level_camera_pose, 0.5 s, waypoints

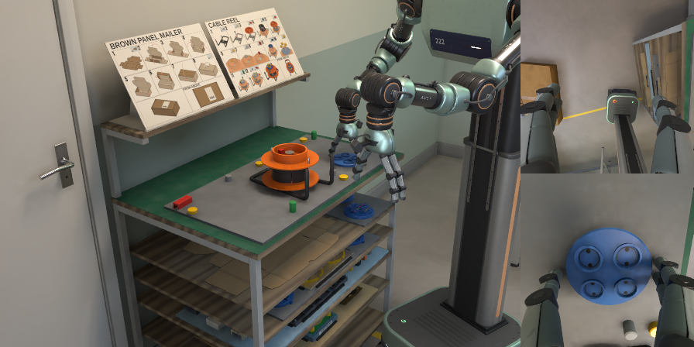R 298 826 2024, 0 100 0, 70 0 -71, 126, tips 0 -75 146, 12 74 147, -12 74 147. L 260 584 1256, 0 100 0, -52 0 85, 126, tips 0 75 145, 12 -74 147, -12 -74 147. Base. Camera 853, -1 40 92, 100 4 0
R575707756500600500570500429126t500500500i500500500m500500500 L565646564500600500448500585126t500500500i500500500m500500500 B500500500

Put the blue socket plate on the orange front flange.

R575706756500600500570500429100t500517502i500485502m500484502
